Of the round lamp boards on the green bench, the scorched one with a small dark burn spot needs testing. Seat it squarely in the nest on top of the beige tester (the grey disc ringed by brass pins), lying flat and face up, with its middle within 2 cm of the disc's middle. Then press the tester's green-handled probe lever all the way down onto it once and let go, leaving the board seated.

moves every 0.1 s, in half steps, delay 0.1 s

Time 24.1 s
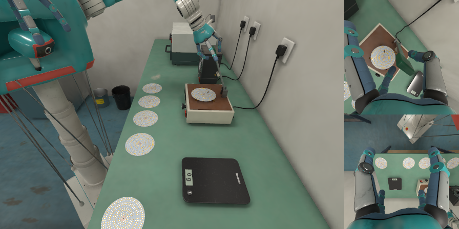C540 R422524344500600500572500569126t500427623i572500623m500572623r428500623e365483302 L543564428557582500582443499041t500527624i596500608m500473623r404500609e479496488

L435534503t500499499
L425546503502500498500
L425556503501500496500t500496498e503502495
L429566502499500496500e511508485
L434570501499500496500t500494498e518518481
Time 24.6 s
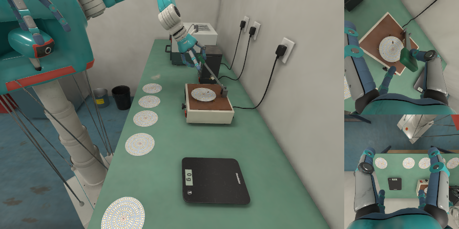C540 R422524345500600500572500569126t500427623i572500623m500572623r428500623e365483302 L527575428560580499580440498045t500531624i596500608m500473623r404500609e478497490

L441578503t500493498
L451582501500500498500
L461582501499500496500t500492498
L469578501t500492498
L480562501500500498500t500491498
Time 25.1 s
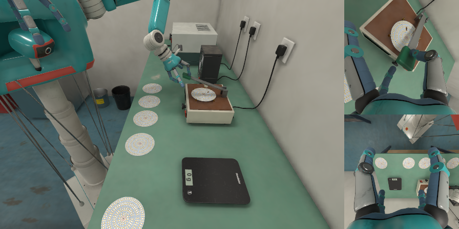C540 R422524345500600500572500569126t500427623i572500623m500572623r428500623e365483302 L513595428563578499578437499045t500531623i596500608m500473623r404500609e485504482

L488544501t500491498e515536476
L492530502t500491498e509526486
L497520503t500491498e506516488
L498510502e503510493
Le501504496
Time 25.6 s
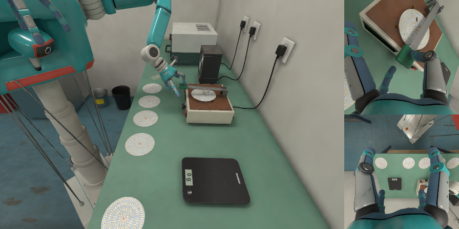C540 R422524345500600500572500569126t500427623i572500623m500572623r428500623e365483302 L509607428564577499577436499042t500528623i596500608m500473623r404500609e489511476

hold
hold
L500502502
L500506502502500500500t500494498
L500508500
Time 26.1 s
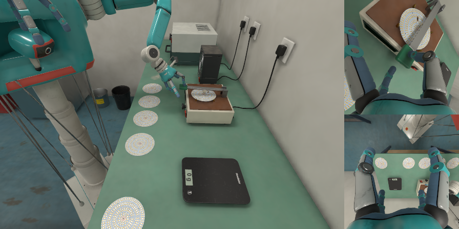C540 R422524344500600500572500569126t500427623i572500623m500572623r428500623e365483302 L509607428564577499577436499040t500526623i596500608m500473623r404500609e489512476

L500510500t500495498
L500512502
L500512502
L500512500t500495499
L500512500500500500500
